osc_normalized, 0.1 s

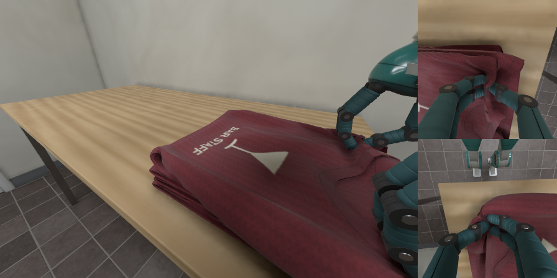R 317 -66 90, 0 9 -100, 1 100 9, 0, tips 0 -5 141, 12 8 144, -12 9 145. L 515 -56 90, -1 19 -98, -1 -98 -19, 1, tips 0 9 142, 12 -10 145, -12 -9 144. Base. Head 32 29. Camera 183 48 220, 75 46 -48, 52 -85 0

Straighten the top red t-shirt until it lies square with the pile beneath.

[0.000, 0.000, -0.014, 0.000, 0.000, 0.000, 1.00, 0.000, 0.000, 0.000, 0.000, 0.000, 0.000, 0.000, 0.000, 0.000, 0.000, 0.000, -0.013, 0.000, 0.000, 0.000, 1.00, 0.000, 0.000, 0.000, 0.000, 0.000, 0.000, 0.000, 0.000, 0.000, 0.000, 0.000, 0.000, 0.000, 0.000]
